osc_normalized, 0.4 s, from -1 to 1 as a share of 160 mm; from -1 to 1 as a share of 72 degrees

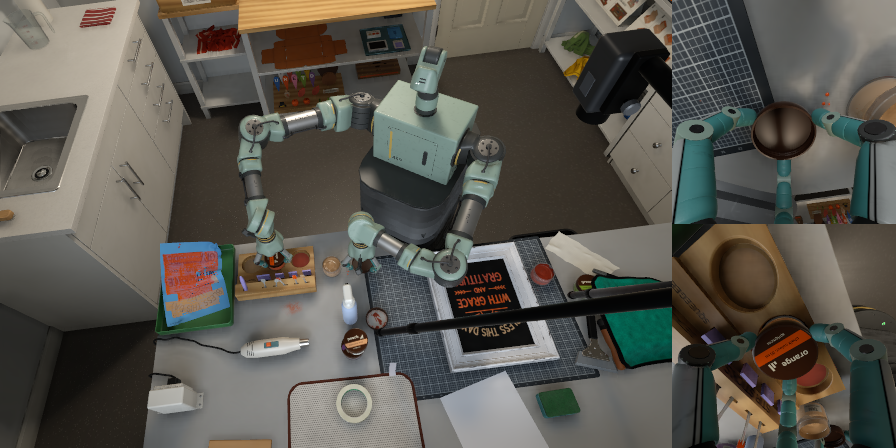R 547 -276 56, 0 0 -100, -92 39 0, 66, tips 0 -42 146, 43 14 146, -27 24 145. L 399 -16 16, 0 0 -100, 80 -59 0, 69, tips 0 42 144, 37 -21 143, -37 -21 143. Base. Camera 945 308 1280, -43 -33 -84, -52 85 -7

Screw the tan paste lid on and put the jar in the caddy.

[0.002, 0.003, -0.036, 0.001, 0.002, -0.001, 0.28, 0.000, -0.007, 0.000, 0.006, 0.001, 0.007, -0.008, 0.006, 0.001, 0.000, 0.000, 0.000, 0.000, 0.000, 0.000, 0.30, 0.000, -0.122, -0.047, -0.131, 0.075, -0.061, 0.131, 0.075, -0.063, 0.000, 0.000, 0.000]
